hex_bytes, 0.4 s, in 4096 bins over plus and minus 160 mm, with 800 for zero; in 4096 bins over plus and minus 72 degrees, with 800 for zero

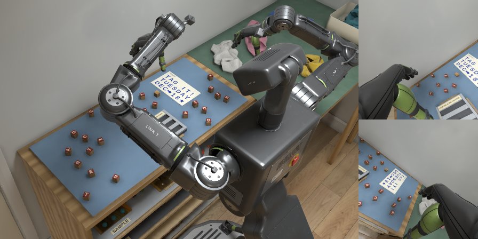R 309 904 1215, 0 100 0, -70 0 71, 96, tips 15 -12 123, 21 106 124, 4 106 125, -13 107 122, -28 104 102. L -45 864 1089, 0 100 0, 70 0 -71, 96, tips 15 12 123, 21 -106 124, 4 -106 125, -13 -107 122, -28 -104 102. Base. Camera 1203, 4 73 68, 100 -6 0

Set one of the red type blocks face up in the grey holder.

8008008008008008000008008008008008008008008008008008008008008008008008008008008008003A38008008007BC80080081AB135F281AB3766D84DAD27B7800800800
